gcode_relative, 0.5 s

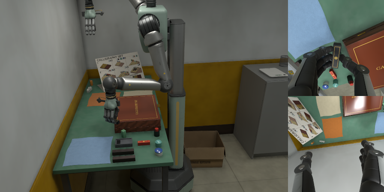R 475 -102 561, 0 0 -100, 0 100 0, 126, tips 0 -75 145, 23 74 147, 0 74 147, -23 74 147. L 301 406 125, 0 -1 -100, -43 -90 1, 15, tips 0 16 144, 23 -15 147, 0 -16 146, -23 -16 146. Base. Camera 79 1654 858, 2 -91 -42, -100 -1 -4

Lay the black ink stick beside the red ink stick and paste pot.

T1 G91 G1 X0.2 Y0.7 Z0.0
T2 G91 G1 X-62.0 Y90.7 Z-4.1 A0.0 B-0.2 C16.6 S0.0
